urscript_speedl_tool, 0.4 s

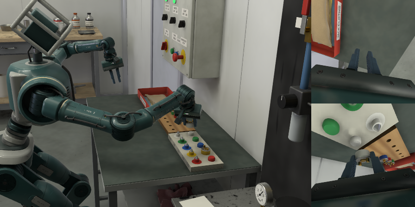R 160 609 1429, 18 82 54, -95 1 31, 36. L -207 537 1840, 20 98 6, -95 21 -25, 20. Base. Camera 679, 0 34 94, 100 -1 0

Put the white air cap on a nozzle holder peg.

speedl(in_tool([0.052, -0.019, -0.004, 0.00, 0.00, 0.00]), a=5) # right
rq_move(178) # right
speedl(in_tool([0.000, 0.000, 0.000, 0.00, 0.00, 0.00]), a=5) # left
rq_move(208) # left
set_base([0.000, 0.000, 0.000])
